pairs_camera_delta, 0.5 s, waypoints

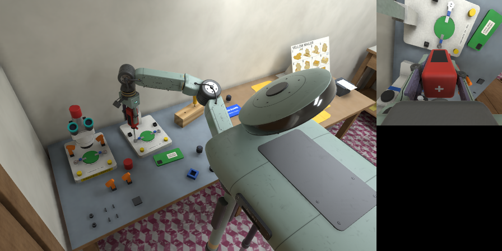R -277 -37 1224, -7 72 69, 77 48 -43, 41. Base. Camera 1036, 6 -72 -69

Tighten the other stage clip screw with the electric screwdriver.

position x=+0 y=+4 z=+4 rotation rx=+0.3 ry=+0.3 rz=-0.3 grip=-10 | base forward=+0 left=+0 turn_left=+0.0
